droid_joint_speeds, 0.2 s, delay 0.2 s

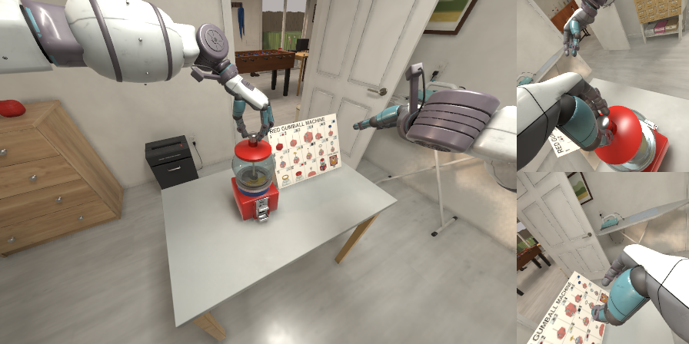R joints 112 75 -78 133 32 -79 145, 718 -333 1143, 74 35 -57, 43 -90 0, 27, tips 21 25 153, 22 92 155, 9 54 93. L joints 141 34 -111 89 139 -60 -58, 734 19 1101, 1 0 -100, 14 99 0, 29, tips 21 -32 153, 34 -80 155, 9 -81 155. Torso joints 418. Base. Head 0 41. Camera 224 0 1378, 75 0 -66, 0 -100 0

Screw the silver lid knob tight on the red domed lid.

[-0.02, -0.01, -0.02, 0.00, -0.03, 0.00, 0.02, 0.77, 0.000, 0.000, 0.000, 0.000, 0.000, 0.000, 0.000, 0.000, 0.000, -0.26, -0.44, 0.25, -0.63, -0.02, -1.27, -1.47, 0.92, 0.002, -0.047, -0.021, -0.001, 0.026, -0.011, 0.000, 0.025, -0.011, 0.011, 0.000, 0.000, 0.00, 0.00, 0.00]
